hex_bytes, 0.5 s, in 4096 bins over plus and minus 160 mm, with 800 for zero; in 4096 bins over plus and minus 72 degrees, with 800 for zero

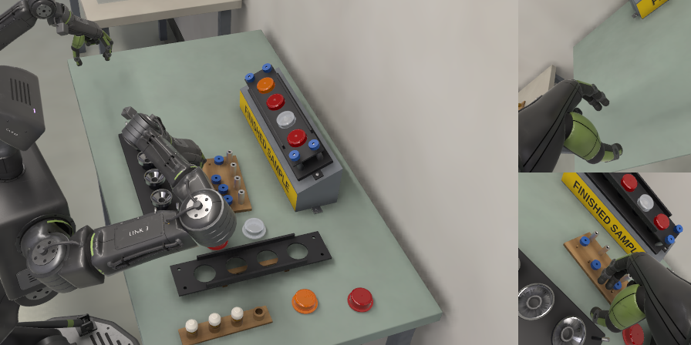R -130 1163 1182, 0 100 0, 82 0 57, 36, tips 15 21 124, 24 73 125, 6 72 125, -10 41 66, -22 39 59. L -416 1128 1601, 1 100 1, -88 1 -47, 62, tips 15 -8 124, 24 -85 125, 7 -85 125, -10 -40 66, -21 -39 60. Base. Camera 1261, 3 70 72, 100 -5 0

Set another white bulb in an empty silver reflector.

2958217E980B802A40A018008008008008008008008008008008008008008008008008008008008008005A0800800800800800800800800800800800800800800800800800800
